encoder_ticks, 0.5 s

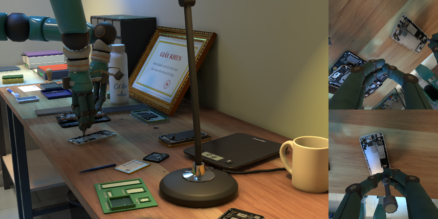R joints 143 43 -130 102 118 -46 148, 497 -86 55, 1 0 -100, 13 -99 0, 3, tips 0 -9 145, 12 9 146, -12 13 145. L joints 107 35 -73 60 -77 93 -90, 562 49 56, -29 -12 -95, -70 -65 29, 0, tips 0 6 145, 12 -4 146, -12 -3 146. Torso joints 381. Base. Camera 172 -1256 391, 43 87 -25, 90 -45 -2
3678,2539,574,3206,3394,1520,3732,3,0,-9,145,12,9,146,-12,13,145,3263,2447,1216,2727,1170,3103,1019,0,0,6,145,12,-4,146,-12,-3,146,381,0,0,2048

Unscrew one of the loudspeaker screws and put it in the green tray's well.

3681,2542,576,3207,3397,1515,3730,0,0,11,134,12,-1,142,-12,-9,135,3263,2448,1216,2728,1170,3103,1020,0,0,4,144,12,-2,145,-12,-2,146,381,0,0,2048
